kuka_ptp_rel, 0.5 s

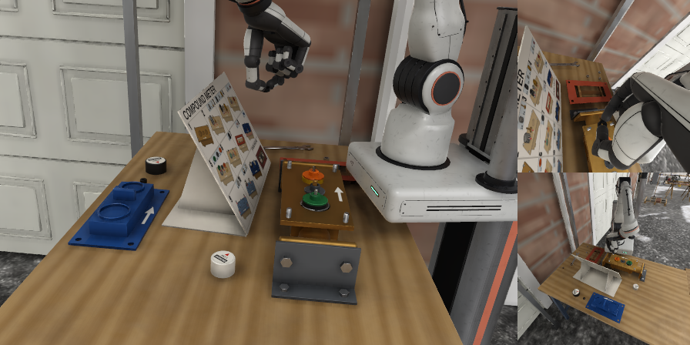R joints -13 4 110 -61 124 112, 419 -7 289, 1 -2 -100, -76 -65 0, 2, tips 25 50 154, 26 82 156, 9 64 89, -14 60 80, -31 60 73. Torso joints 575. Base. Camera 568 941 516, -14 -91 -40, -99 12 6

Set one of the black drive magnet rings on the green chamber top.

PTP_REL {A1 -12.95, A2 1.27, A3 3.63, A4 12.44, A5 -2.61, A6 19.18}
GRIP(0.0)
